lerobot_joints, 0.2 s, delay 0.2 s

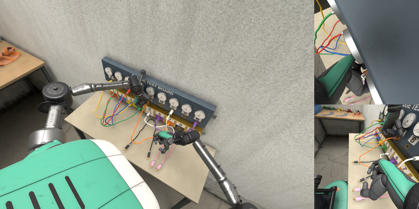R joints 67 40 -73 105 94 -62 5, 382 13 183, -43 14 -89, 48 87 -9, 15, tips 17 26 106, 17 68 108, 6 43 74, -10 40 66, -21 39 60. L joints 98 50 -101 89 88 -68 142, 588 193 218, 32 -67 -67, -1 -71 70, 15, tips 16 -27 105, 17 -69 107, 6 -44 68, -10 -42 58, -22 -40 53. Torso joints 320. Base. Camera 46 -104 967, 58 26 -77, 50 -86 8
{"right_j1.pos": 66.6, "right_j2.pos": 40.1, "right_j3.pos": -72.6, "right_j4.pos": 105.4, "right_j5.pos": 94.3, "right_j6.pos": -62.2, "right_j7.pos": 5.4, "right_grip.pos": 15, "right_thumb_x.pos": 16.9, "right_thumb_y.pos": 26.1, "right_thumb_z.pos": 106.2, "right_index_x.pos": 17.0, "right_index_y.pos": 68.4, "right_index_z.pos": 107.8, "right_middle_x.pos": 6.4, "right_middle_y.pos": 43.3, "right_middle_z.pos": 74.1, "right_ring_x.pos": -9.8, "right_ring_y.pos": 40.3, "right_ring_z.pos": 66.0, "right_little_x.pos": -21.5, "right_little_y.pos": 39.0, "right_little_z.pos": 59.6, "left_j1.pos": 98.4, "left_j2.pos": 49.8, "left_j3.pos": -100.8, "left_j4.pos": 89.0, "left_j5.pos": 88.2, "left_j6.pos": -67.7, "left_j7.pos": 141.7, "left_grip.pos": 15, "left_thumb_x.pos": 15.5, "left_thumb_y.pos": -26.7, "left_thumb_z.pos": 105.2, "left_index_x.pos": 17.0, "left_index_y.pos": -69.0, "left_index_z.pos": 107.3, "left_middle_x.pos": 6.2, "left_middle_y.pos": -43.6, "left_middle_z.pos": 68.0, "left_ring_x.pos": -10.0, "left_ring_y.pos": -41.9, "left_ring_z.pos": 58.4, "left_little_x.pos": -22.2, "left_little_y.pos": -40.0, "left_little_z.pos": 52.9, "t1.pos": 319.6, "forward.pos": 0.0, "left.pos": 0.0, "turn_left.pos": 0.0}

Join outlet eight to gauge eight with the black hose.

{"right_j1.pos": 63.8, "right_j2.pos": 31.0, "right_j3.pos": -76.6, "right_j4.pos": 96.5, "right_j5.pos": 94.9, "right_j6.pos": -64.5, "right_j7.pos": -24.9, "right_grip.pos": 16, "right_thumb_x.pos": 17.0, "right_thumb_y.pos": 26.1, "right_thumb_z.pos": 106.2, "right_index_x.pos": 16.7, "right_index_y.pos": 68.3, "right_index_z.pos": 107.8, "right_middle_x.pos": 6.4, "right_middle_y.pos": 43.3, "right_middle_z.pos": 74.2, "right_ring_x.pos": -9.9, "right_ring_y.pos": 40.3, "right_ring_z.pos": 65.8, "right_little_x.pos": -21.2, "right_little_y.pos": 39.0, "right_little_z.pos": 59.6, "left_j1.pos": 101.3, "left_j2.pos": 60.6, "left_j3.pos": -99.9, "left_j4.pos": 104.7, "left_j5.pos": 86.9, "left_j6.pos": -71.7, "left_j7.pos": 136.2, "left_grip.pos": 15, "left_thumb_x.pos": 16.5, "left_thumb_y.pos": -25.6, "left_thumb_z.pos": 106.5, "left_index_x.pos": 17.1, "left_index_y.pos": -67.6, "left_index_z.pos": 107.3, "left_middle_x.pos": 6.1, "left_middle_y.pos": -43.1, "left_middle_z.pos": 73.3, "left_ring_x.pos": -10.0, "left_ring_y.pos": -39.2, "left_ring_z.pos": 64.6, "left_little_x.pos": -21.8, "left_little_y.pos": -39.4, "left_little_z.pos": 56.9, "t1.pos": 320.5, "forward.pos": 0.2, "left.pos": 0.0, "turn_left.pos": 0.0}
